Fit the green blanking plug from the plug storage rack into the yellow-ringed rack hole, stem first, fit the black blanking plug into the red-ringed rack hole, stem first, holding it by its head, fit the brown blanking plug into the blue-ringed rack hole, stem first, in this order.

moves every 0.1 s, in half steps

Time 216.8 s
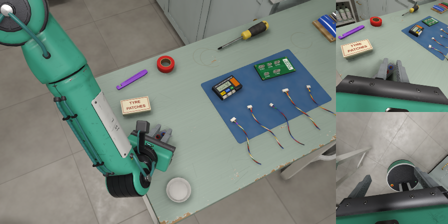C561 R476646204499600501469500405110e429628133 L504685338534553577591500459032e444584338

L487446476
L482440463
L478442457
L476448456
L480458462
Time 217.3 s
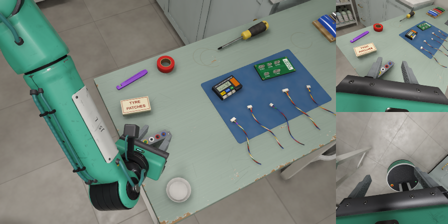C561 R476646204499600501469500405110e429628133 L500671328535553577591500459050e440575337

L487470472
L491484482500500500500
L494492493
hold
hold
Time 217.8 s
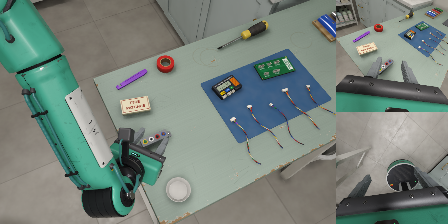C561 R476646204499600501469500405110e429628133 L498668325534553577591500459050e439572335

hold
hold
hold
hold
hold
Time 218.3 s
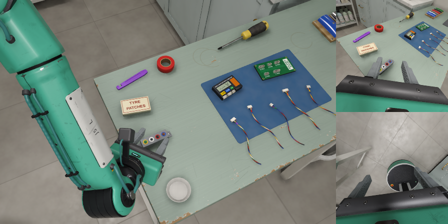C561 R476646204499600501469500405110e429628133 L499668325534553577591500459050e439573335

done
